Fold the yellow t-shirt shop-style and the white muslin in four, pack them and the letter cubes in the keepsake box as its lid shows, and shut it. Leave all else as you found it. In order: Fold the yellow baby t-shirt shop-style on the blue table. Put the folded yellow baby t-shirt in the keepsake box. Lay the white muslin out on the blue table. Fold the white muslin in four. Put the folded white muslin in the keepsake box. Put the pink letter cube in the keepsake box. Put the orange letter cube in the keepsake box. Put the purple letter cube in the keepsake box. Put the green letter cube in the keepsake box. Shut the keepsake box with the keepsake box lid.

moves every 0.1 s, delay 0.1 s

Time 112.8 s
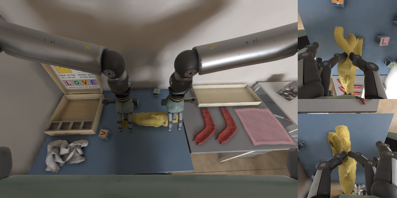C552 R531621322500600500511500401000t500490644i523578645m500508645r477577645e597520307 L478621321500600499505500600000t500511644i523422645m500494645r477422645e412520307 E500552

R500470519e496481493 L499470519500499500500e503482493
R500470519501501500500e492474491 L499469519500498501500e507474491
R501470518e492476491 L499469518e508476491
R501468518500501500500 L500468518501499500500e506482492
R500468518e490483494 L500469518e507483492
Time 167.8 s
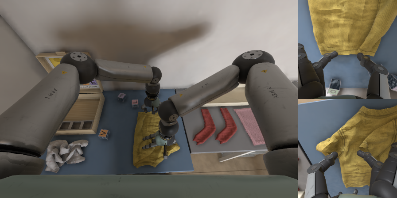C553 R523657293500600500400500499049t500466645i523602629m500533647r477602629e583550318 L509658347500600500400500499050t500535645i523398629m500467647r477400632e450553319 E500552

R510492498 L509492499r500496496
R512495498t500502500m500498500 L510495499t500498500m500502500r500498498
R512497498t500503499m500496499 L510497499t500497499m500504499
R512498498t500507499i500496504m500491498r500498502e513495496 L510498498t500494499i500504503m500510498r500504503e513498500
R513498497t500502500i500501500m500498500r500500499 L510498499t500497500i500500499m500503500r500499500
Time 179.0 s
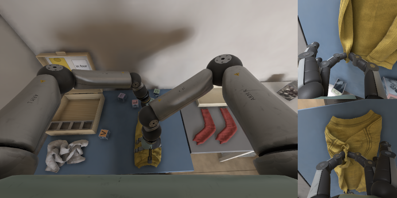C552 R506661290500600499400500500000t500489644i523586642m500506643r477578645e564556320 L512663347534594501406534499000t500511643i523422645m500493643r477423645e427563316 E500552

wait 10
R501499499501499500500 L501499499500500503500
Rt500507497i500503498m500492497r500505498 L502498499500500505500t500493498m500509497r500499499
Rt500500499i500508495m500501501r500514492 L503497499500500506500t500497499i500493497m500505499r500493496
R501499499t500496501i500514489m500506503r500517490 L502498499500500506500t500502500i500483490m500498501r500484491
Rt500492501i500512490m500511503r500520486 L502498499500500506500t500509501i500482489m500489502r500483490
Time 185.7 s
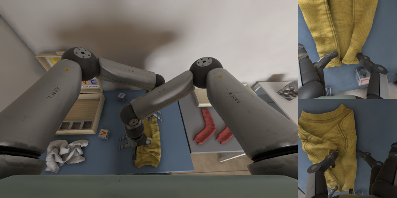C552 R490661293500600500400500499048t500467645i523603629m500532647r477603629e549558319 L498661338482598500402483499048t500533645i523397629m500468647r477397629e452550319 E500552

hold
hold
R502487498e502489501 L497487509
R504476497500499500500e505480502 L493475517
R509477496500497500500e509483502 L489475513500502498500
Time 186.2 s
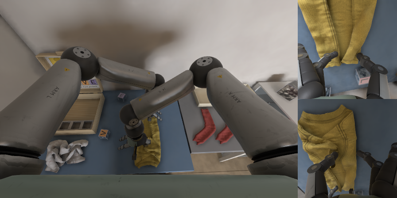C553 R490657293500600500400500498048t500467645i523603629m500532647r477603629e550553319 L497657341482598500402482499048t500533645i523397629m500468647r477397629e451547319 E500552

R515486496500494500500 L484482503499504496500
R525491497500492500500 L477486499499505494500
R535493497500491500500 L473488498499506493500
R540494496500490500500 L471490497500506493500
R541495496500490499500 L472491496500506494500
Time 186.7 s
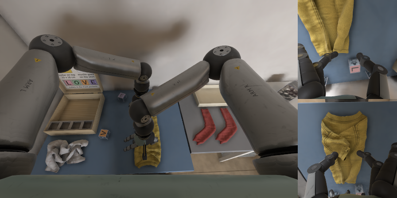C553 R503651291499600500401500485048t500467645i523603629m500532647r477603629e565548320 L486649342492600500401492508048t500533645i523397629m500468647r477397629e430541317 E500552

R535497498500490499500 L477494496499508495500
R529499498500488500500 L481497496499509495500
R524500499500485500500e523495496 L485499496499512497500
R521499499500483500500e520493496 L488499495500515499500e491494496
R519499499500482499500 L490499493500516500500
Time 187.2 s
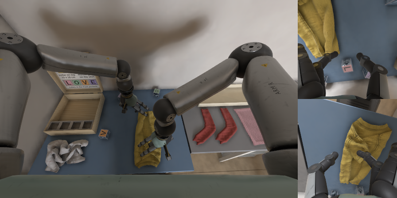C553 R521650291500600501409500458048t500467645i523603629m500532647r477603629e580545319 L475646340500600500405500530048t500533645i523397629m500468647r477397629e416538313 E500552

R517499499499482500500 L490499492500516500500
R516500500499482500500 L490500490500516500500
R516500500500482500500 L492499490500516500500
R514499499501482500500 L493499489500516500500
R512499499500482500500 L493499487500516500500
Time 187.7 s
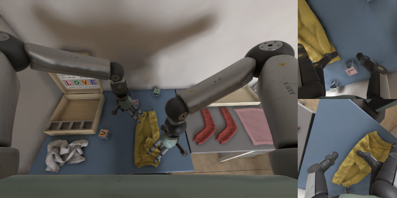C552 R530650291499600500429500430048t500467645i523603629m500532647r477603629e589544316 L470647336500600500418500558048t500533645i523397629m500468647r477397629e411536311 E500552

R510500499500482500500 L494499486500516500500
R508500500500482500500 L496499486500516500500e499494498
R506499500500482500500 L497499485500517500500
R504499501500483500500e502496498 L498499485500516501500
R502499500500490499500e500496500 L500499491500509500500
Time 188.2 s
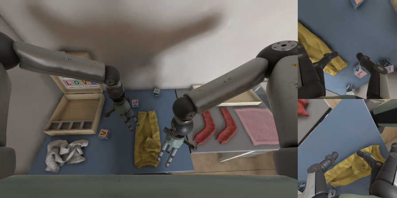C552 R534650292499600500457500410048t500467645i523603629m500532647r477603629e593543315 L467646328500600500440500580048t500533645i523397629m500468647r477397629e409533310 E500552

hold
R500500499500500500500
R500500499 L500500499
R501499500m500499500 L502500500500501500500m500501500
R505496503500497500500 L512500504500505500500
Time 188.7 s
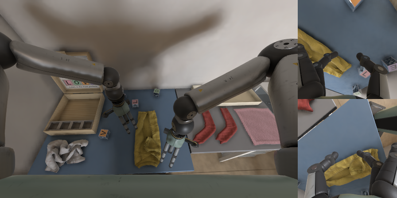C552 R534650292500600500459500409048t500467645i523603629m500532647r477603629e593542315 L467646328500600500442500581048t500533645i523397629m500468647r477397629e409533310 E500552

R509494507500494500500 L522500509500509500500t500499500
R512494509500493500500t500501500m500499500 L527500512500511501500t500497499i500501501m500505499r500501501
R513494510500493500500m500499500 L527501512500511501500t500498500i500500499m500501500r500500499
R513493511500494500500t500503500i500498501m500494499r500499501 L524502510500511500500t500497500i500501500m500504500r500501501
R512492512500494500500t500501500i500499500m500498500r500500501 L522503510500512499500t500499500i500499499m500499500r500499499
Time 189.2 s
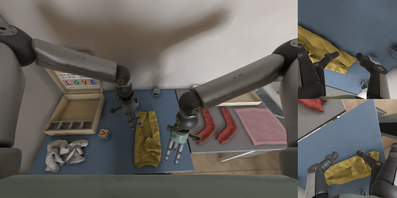C553 R539647297500600500469500405046t500467645i523603629m500531647r477603629e602539310 L479647333499600500457500590043t500532644i523399630m500471646r477398630e422534315 E500552

R512492512500493500500t500503499i500500501m500496499 L521503509500512499500i500496496
R512493513501493500500t500501500i500501499m500501500e514491490 L520504508501511500500i500496496m500499500e525501506
R513493513500493500500 L519505507501511500500i500496496
R513492514500493500500r500501499 L518505506500511500500i500498498
R513493514500493500500 L516508505500509500500
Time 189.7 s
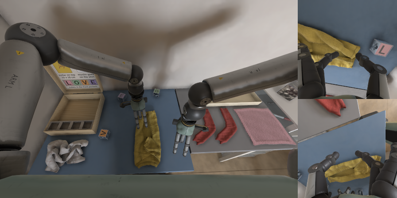C552 R546644305499600500482500402042t500469645i523602629m500528646r477601631e610535305 L490650338499600500478500598043t500531644i523400632m500470646r477397629e434535318 E500552

R513492516500493500500 L515510505500507500500
R513492516500493500500r500502498 L513514504500506500500
R514492518501493500500 L513517504501507500500
R515492519500493499500 L512520503501507499500
R514492517500493499500i500500501 L511520502500506499500
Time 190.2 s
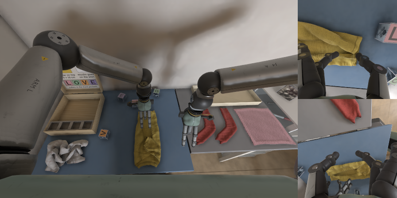C552 R554640314499600500496500400042t500469645i523602629m500529646r477601631e617532299 L499658342499600500492500600043t500531644i523401632m500470646r477397629e444542319 E500552

R507495510 L505512500500504500500
R502497503 L501504499
R499499499500500500500
hold
hold
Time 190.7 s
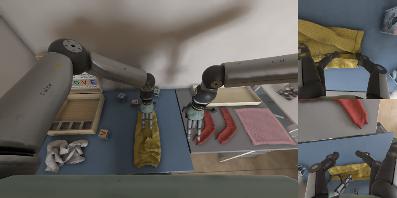C552 R557638319500600500501500400042t500469645i523602630m500529646r477601631e619532298 L501663342499600500497500600043t500531644i523401632m500470646r477397629e447545319 E500552

Ri500500499
hold
Ri500501499
Ri500504496
Ri500504496 L498498499
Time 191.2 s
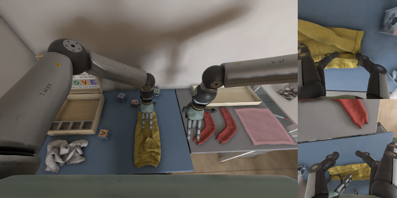C552 R557638319500600500501500400042t500469645i523600632m500529646r477601631e619532298 L501663342499600500497500600043t500531644i523401632m500470646r477397629e447545319 E500552

hold
Ri500502498
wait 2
L500501498
L501502497
L501502497500500499500
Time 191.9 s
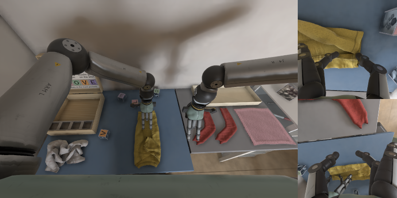C552 R557638319500600500501500400042t500469645i523599632m500529646r477601631e619532298 L501663342499600500497500600043t500531644i523401632m500470646r477397629e447545319 E500552

L501501497
L500500498
hold
hold
L499501499
L499504499
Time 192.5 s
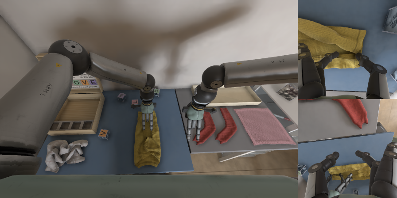C552 R557638319500600500501500400042t500469645i523599632m500529646r477601631e619532298 L502664341500600500497500600043t500531644i523401632m500470646r477397629e446546319 E500552

L499506499
L499506499t500498500m500504500r500501501
L499504498t500495499i500500499m500509498r500505505
L499502498t500494499i500504503m500509498r500506505
R499499499 L499502498499500500500i500505504m500506499r500506505
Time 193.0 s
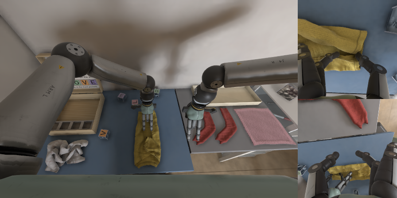C552 R557638319500600500501500400042t500469645i523599632m500529646r477601631e619532298 L502666341500600500497500600036t500529644i523403634m500475646r477399631e447547320 E500552

Lt500497500m500502500r500506505
Li500498499m500499501r500506504
Lt500499501i500496497r500503502
Li500495496m500498501r500499499
Li500496496r500498498
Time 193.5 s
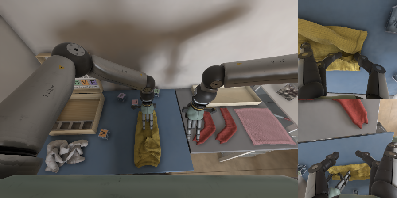C552 R557638319500600500501500400042t500469645i523599632m500529646r477601631e619532298 L502666342500600500497500600031t500526644i523405636m500478646r477407637e447547320 E500552

Li500496497r500497498
Li500499499r500497498
Li500499499r500496497
Li500499499
L499501497t500500501r500498498
L499501496t500501501i500497498m500498501r500497498
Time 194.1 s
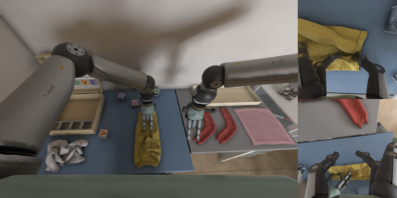C552 R557638319500600500501500400042t500469645i523599632m500529646r477601631e619532298 L502666342500600500497500600032t500526644i523401632m500477646r477402633e447547320 E500552

L499501495t500500501i500496497r500496496
L498501495t500499500
L498501495t500497500m500502500
L499501495m500504499r500499499
L499501494t500493498i500502501m500510497r500501501
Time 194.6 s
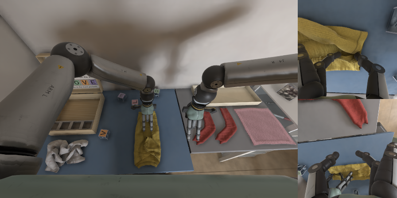C552 R557638319500600500501500400042t500469645i523599632m500529646r477601631e619532298 L502666340500600500497500600031t500526645i523398630m500478646r477398629e447547320 E500552

L499501494t500489497i500505504m500516495r500504503
L498501495t500488496i500508506m500516494r500506505
L499500496t500490497i500506505m500512496r500506505
L499500496t500492498i500504503m500508498r500506505
L499500496t500494499i500502501r500507505
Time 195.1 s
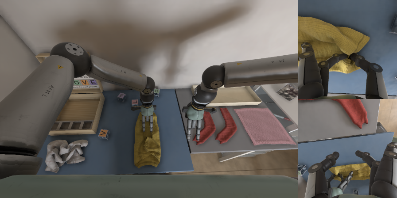C552 R557638319500600500501500400042t500469645i523599632m500529646r477601631e619532298 L502666338500600499497501600003t500515642i523409639m500495641r477404634e446547319 E500552

L499500496t500494499m500504499r500507504
L499500496t500494499i500501500m500505499r500507504
Lt500494499m500506499r500507504
L499501498
L499501498t500493498m500507498r500505503
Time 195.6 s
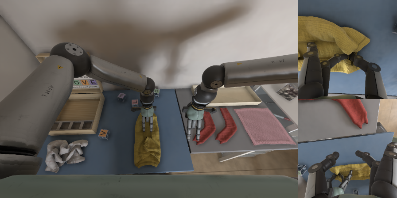C552 R557638319500600500501500400042t500469645i523599632m500529646r477601631e619532298 L502666337500600499497501600000t500513643i523416643m500495642r477414640e446547320 E500552

Lt500492498m500508497r500505503
Lr500505503
Lr500505503
L499501498t500491497i500495497m500509496r500504502
hold
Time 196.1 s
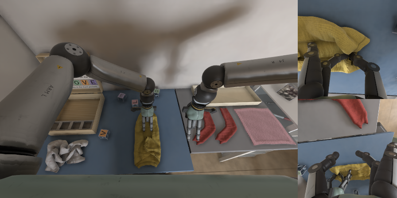C552 R557638319500600500501500400042t500469645i523599632m500529646r477601631e619532298 L502666337500600500497500600000t500513643i523416643m500495643r477420644e446547320 E500552

hold
L499495498498500500500
L499489497496500500500
L499487497495500500500m500510496
L499487496495501500500
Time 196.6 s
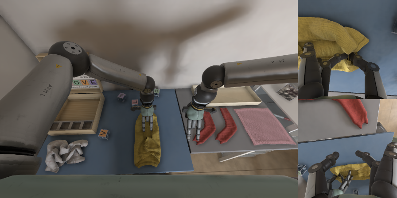C553 R557638319500600500501500400042t500469645i523599632m500529646r477601631e618532298 L502663336500600496497504600000t500513644i523411640m500495643r477422645e445545319 E500552

L499486495496501500500
L499486495497500500500t500491496
L499488494497500500500
L499488492496500500500
L499488492496500500500
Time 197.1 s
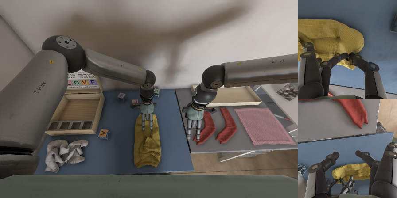C552 R557638319500600500501500400042t500469645i523599632m500529646r477601631e619532298 L502657334500599489498511599000t500513644i523411640m500495643r477422645e444542319 E500552

L499488491497500500500
L499489490497500500500
L499490490497500500500
L499494494
L499497497499500500500
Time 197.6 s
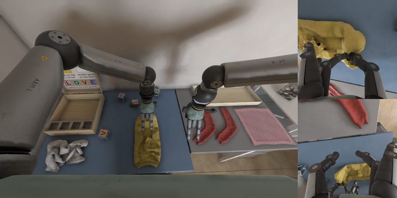C552 R557638319500600500501500400042t500469645i523599632m500529646r477601631e619532298 L501651329500598483498517598000t500513644i523411640m500495643r477422645e443539319 E500552

L499499499
hold
hold
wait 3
L499499498
L499495493
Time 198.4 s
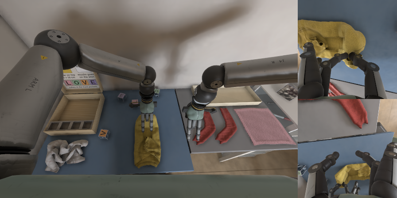C553 R557638319500600500501500400042t500469645i523599632m500529646r477601631e619532298 L501651329500598482498518598000t500513644i523411640m500495643r477422645e443539319 E500552

L499490487
L499489484499499499500
L499490483
L499492483499500500500
L499493484499500500500e500495499
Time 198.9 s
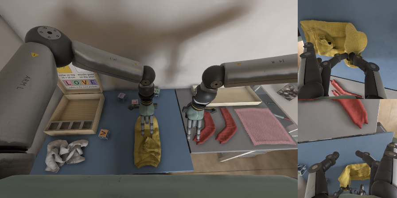C552 R557638319500600500501500400042t500469645i523599632m500529646r477601631e619532298 L502646321501598481497519598000t500513644i523411640m500495643r477422645e439537318 E500552

L499495484498500500500
L499496484
L499498483500500500500
L499499483
L499501482501500500500
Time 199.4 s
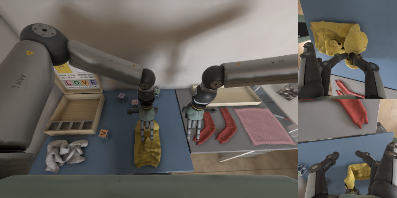C552 R557638319500600500501500400042t500469645i523599632m500529646r477601631e619532298 L502645313500598480497520598000t500513644i523411640m500495643r477422645e438536318 E500552

L499502482502500500500
L500503483502500500500
L500504482502500500500
L499506482502500500500
L499506483502500500500
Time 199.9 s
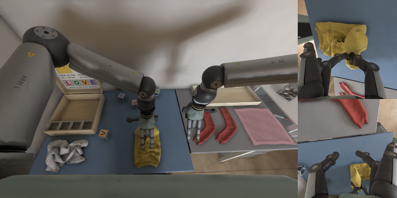C552 R557638319500600500501500400042t500469645i523599632m500529646r477601631e618532298 L502647304500599484497516599000t500513644i523411640m500495643r477422645e438538318 E500552

L499506484503500500500
L499506485503500500500
L499507485503500500500e506503501
L499509485503500500500
L499510486503500500500
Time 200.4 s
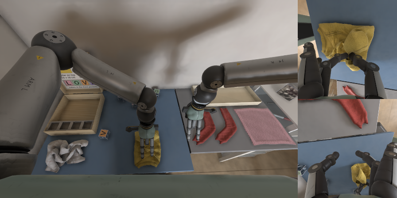C552 R557638319500600500501500400042t500469645i523599632m500529646r477601631e619532298 L502652296500599489497511599000t500513644i523411640m500495643r477422645e442540319 E500552

L499511486503500499500
L499511487504500499500
L499511487504500500500
L500507492
hold
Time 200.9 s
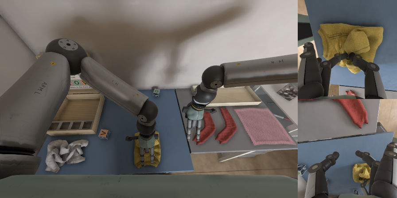C552 R557638319500600500501500400042t500469645i523599632m500529646r477601631e618532298 L502657290500600495497505600000t500513644i523411640m500495643r477422645e446545320 E500552

hold
hold
hold
hold
L499500497501500500500
L499500494502500500500
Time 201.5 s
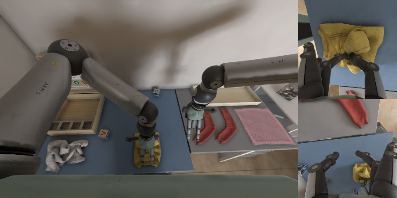C552 R557638319500600500501500400042t500469645i523599632m500529646r477601631e618532298 L502658290500600495497505600000t500513644i523411640m500495643r477422645e446545319 E500552

L499500493502501500500
L499500493502501500500
L499500494503500500500
L499500494
L499500495501500500500
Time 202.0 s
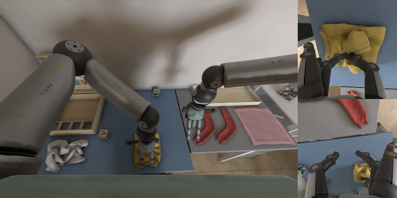C552 R557638319500600500501500400042t500469645i523599632m500529646r477601631e618532298 L502658287500600499497501600000t500513644i523411640m500495643r477422645e449546320 E500552

hold
hold
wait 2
L499497499t500492497i500499499m500509497r500499499
L499495499501500500500t500496498i500496497m500503499r500490495
L499495499t500504500i500492494m500491502r500483490
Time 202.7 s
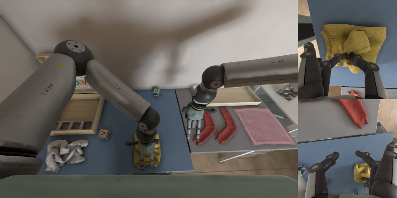C552 R557638319500600500501500400042t500469645i523599632m500529646r477601631e618532298 L502657287500600500497500600000t500513644i523412641m500495644r477417642e450545319 E500552

L499495500t500502501i500484487m500491503r500477485
L499495500t500507502m500487503r500484489
L499495501t500503501m500494501
L499495501t500506500m500494500r500497497
L499495501t500502500i500496496m500499500
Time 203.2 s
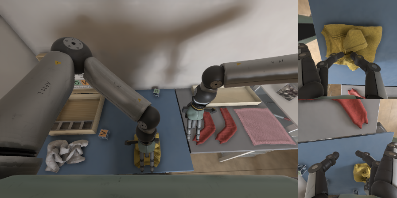C552 R557638319500600500501500400042t500469645i523599632m500529646r477601631e618532298 L502655287500600500497500600017t500518645i523400632m500483646r477398630e449543319 E500552

L499495501t500504500i500496496m500496500
L499496501t500502500m500498500r500496497
L500496501t500505500m500495500r500496496
L500496501t500502500m500498500
L499496502t500505500m500496500r500499499
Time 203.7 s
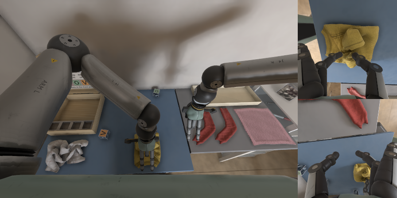C552 R557638319500600500501500400042t500469645i523599632m500529646r477601631e618532298 L502653288500600500497500600026t500522645i523400632m500479646r477398629e448541319 E500552

L499496502t500502500m500498500
L499496502t500505500m500495500
L499496503t500502500m500498500
L499497503t500505500m500496500
L499497503t500502500m500499500
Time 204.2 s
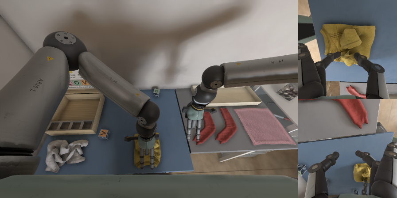C552 R557638319500600500501500400042t500469645i523599632m500529646r477601631e618532298 L502651290500600500497500600034t500527645i523400631m500475646r477397629e447540319 E500552

L499497503t500505500m500496500e499495499
L499497504t500502500m500498500
L499497504t500504500m500495500
L499497504t500507500m500493500
Lt500510500m500490500
